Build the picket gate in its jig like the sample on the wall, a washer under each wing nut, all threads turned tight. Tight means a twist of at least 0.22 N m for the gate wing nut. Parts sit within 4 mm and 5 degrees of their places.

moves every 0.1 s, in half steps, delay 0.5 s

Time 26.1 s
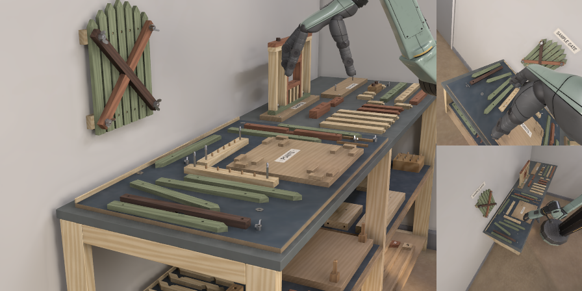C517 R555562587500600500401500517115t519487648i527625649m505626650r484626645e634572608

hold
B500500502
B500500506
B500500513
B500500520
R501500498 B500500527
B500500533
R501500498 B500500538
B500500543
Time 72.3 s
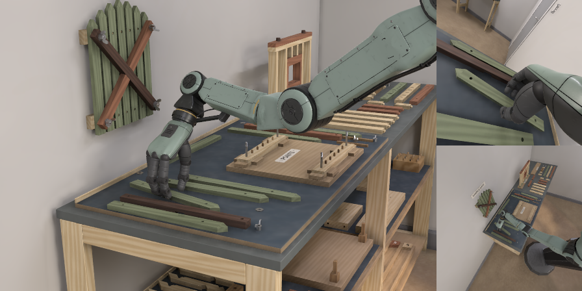C517 R468638601500600499435499424037t520528648i531584649m508585649r487548579e545579568

Rt500504501i500494500m500494500
Rt500505500m500495500
Rt500506500i500494500m500494500
Rt500507500i500494500m500494500
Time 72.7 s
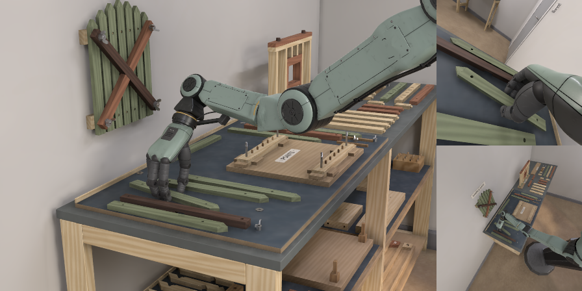C517 R468639601500600500435499424035t520531648i530585650m508584650r487549579e545580568

Ri500494500
Rt500504499i500498499m500499499
Rt501511497i500496498m500497498r500500498
Rt501518494i499493497m500494496r500500496
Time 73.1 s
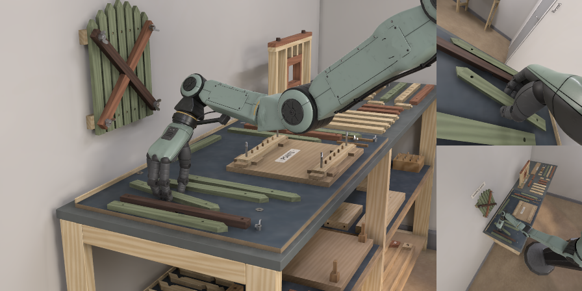C517 R468639601500600500435500424030t520531649i530580650m508580650r487548580e545580568

Rt502523493i499491497m500491496
Rr500500496
Rr500500497
Rr500500497
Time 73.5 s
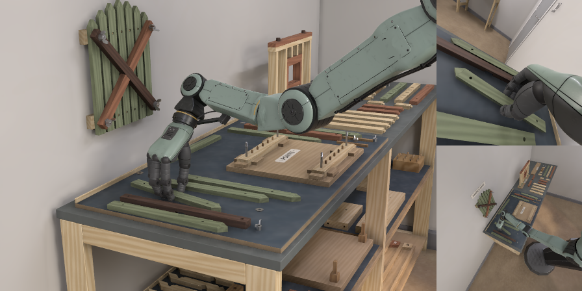C517 R468639601500600500435500424026t520532650i531576651m508577651r487548580e545580568

Rr500501497
hold
R500500498r500501497
R502484500
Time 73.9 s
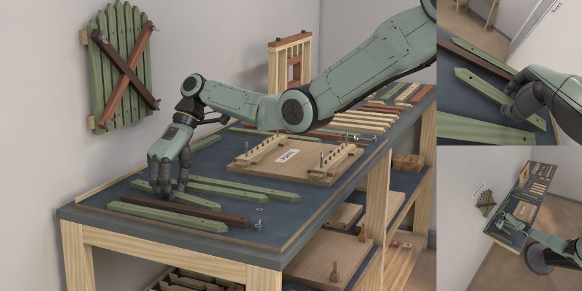C517 R468639601500600500435500424024t520533649i531576650m509576649r487548576e545580568

R505464503i498491497m499491497r500501497
R517446510500506500500
R529438516500514500500
R533444518500528500500r500502499
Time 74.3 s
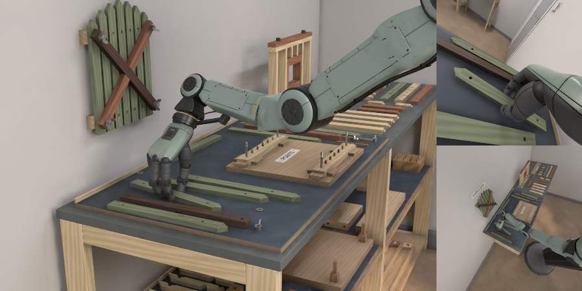C517 R468639601500600500435500424024t520533649i531576650m509576649r487549572e545580568

R533456518500544500500
R536466520500552500500
R538474521500556500500
R541480523498556500500
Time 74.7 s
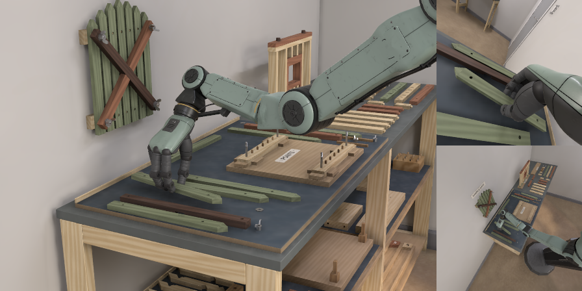C517 R470632602500600500434500425023t520534649i530576650m508577649r487550569e547581568

R541486523498556499500
R541490523500556498500
R541492523502556500500
R541494523502556500500
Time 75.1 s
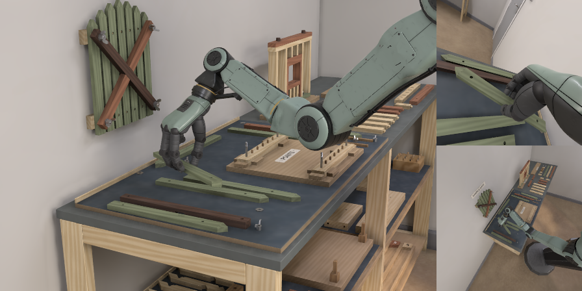C517 R477622606499600500415500448023t520534649i530576650m508577649r486552568e555590565

R540496521500556500500
R538498521500556500500
R538498521500556498500
R538498521500554498500
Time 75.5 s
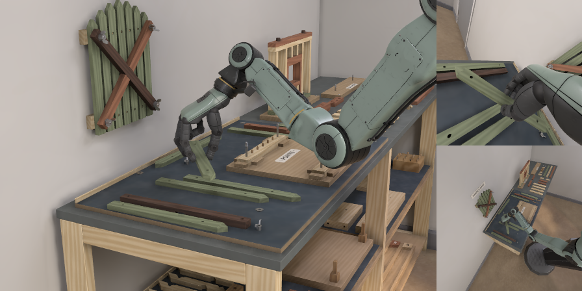C517 R486618611500600499401500488023t520534649i530576650m508577649r486552568e564598559

R538498521501554498500
R536498522501556498500
R536498522502556500500
R538500521502556500500
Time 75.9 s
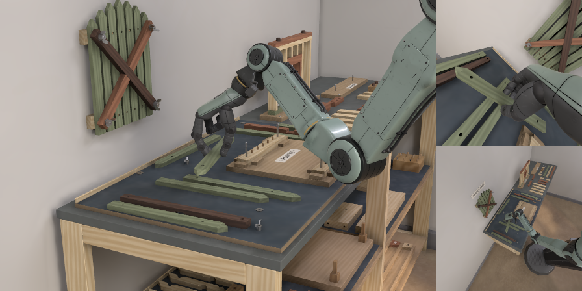C517 R494617616499600500404499526023t520534649i530576650m508577649r486552568e571604553

R538500521500556498500
R539498523500556498500
R539498523500556498500
R539498523500556498500
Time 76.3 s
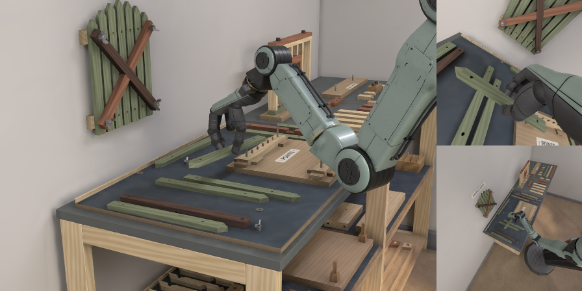C517 R504617621499600500427500568023t520534649i530576650m508577649r486552568e574607548

R541498523500556498500
R543498524500556498500
R544498526499556496500
R546500528499556496500
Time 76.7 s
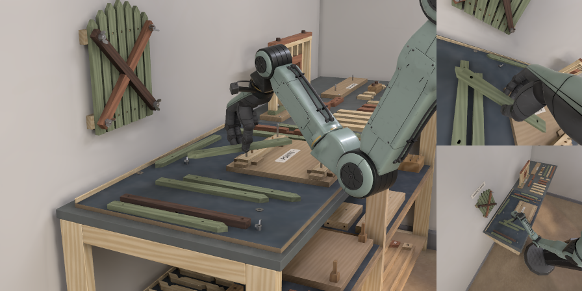C517 R513616626499600500462499593023t520534649i530576650m508577649r486552568e574609546

R548500529500554498500
R555502530500542498500
R557502531500528498500
R546508528500514498500
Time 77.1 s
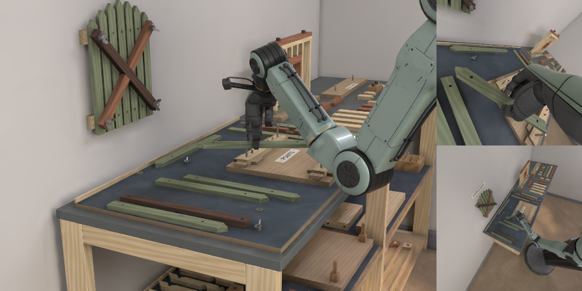C517 R522616632499600500504500600023t520534649i530576650m508577649r486552568e572607547

R532514519
R516512508
hold
hold
